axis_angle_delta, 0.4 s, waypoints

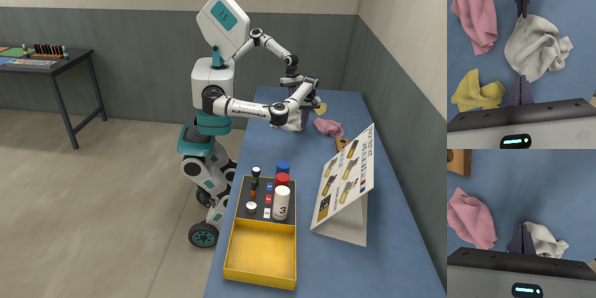R 529 -49 43, 2 11 -99, -100 -5 -2, 2. L 490 140 69, 10 -22 -97, -94 -35 -2, 2. Base. Camera 187 -1520 888, -6 82 -57, 100 6 -1

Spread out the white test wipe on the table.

right position: -1.3 -0.6 3.8; rotation: 0.79 -0.16 0.60 4.8; gripper: 0.0
left position: -0.4 0.0 2.2; rotation: 0.19 -0.09 -0.98 8.4; gripper: 0.2
base: 0.0 0.0 0.0
